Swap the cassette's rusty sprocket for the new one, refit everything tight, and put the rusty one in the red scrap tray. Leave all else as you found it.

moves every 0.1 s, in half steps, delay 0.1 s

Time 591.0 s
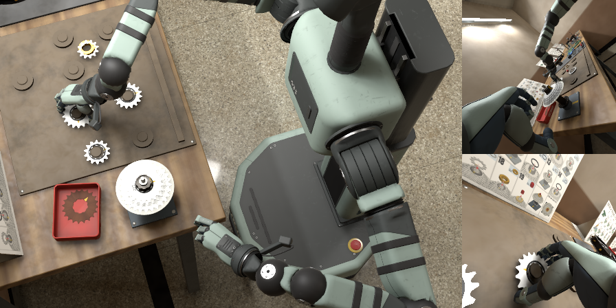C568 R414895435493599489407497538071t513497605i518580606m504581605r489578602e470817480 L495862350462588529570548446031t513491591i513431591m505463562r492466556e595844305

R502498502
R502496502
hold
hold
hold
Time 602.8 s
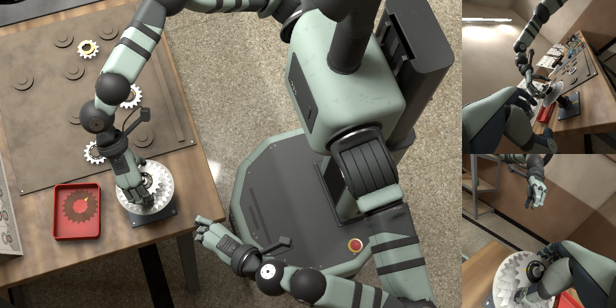C568 R460867382530595509518504402070t513498605i517581605m503580605r489576602e475806461 L495862350462588529570548446031t513491591i513431591m505463562r492466556e595844304

R502502502t499504500i501497501
hold
hold
hold
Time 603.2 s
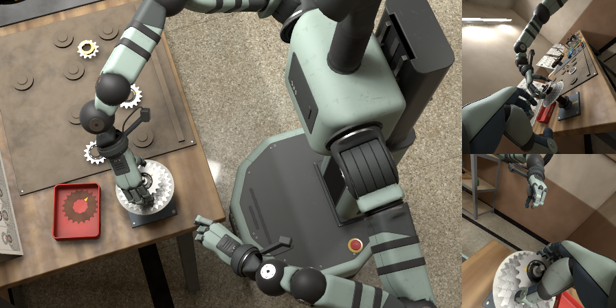C568 R460867382530595509518504402069t512498604i518581605m503579605r489576602e474806461 L495862350462588529570548446031t513491591i513431591m505463562r492466556e595844304

hold
hold
hold
R503500504t501504500i499497500
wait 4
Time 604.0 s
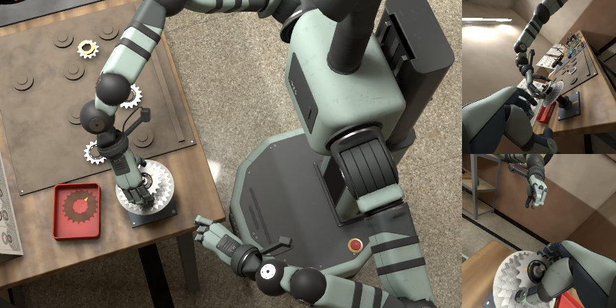C568 R460867382530595509518504402069t513499604i518581605m503579605r489576602e474806461 L495862350462588529570548446031t513491591i513431591m505463562r492466556e595844304

hold
R501496504
R501496504500504500500
R500496502500512500500
R502498502500522500500
R503498504500530500500
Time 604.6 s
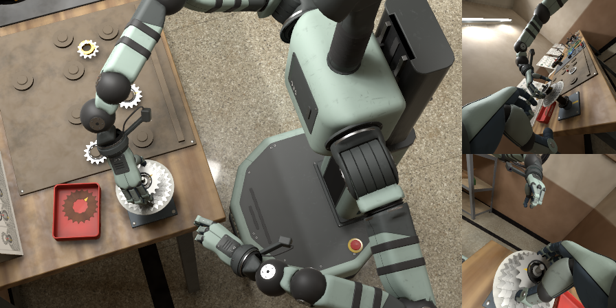C568 R460867382531595508512504401069t513499604i518581605m503579605r489576602e474806464 L495862350462588529570548447031t513491591i513431591m505463562r492466556e595844304

R503498504500534500500
R502498502500534500500
R502498502498526500500t501505501i499494501m500498500
R502498502498514500500
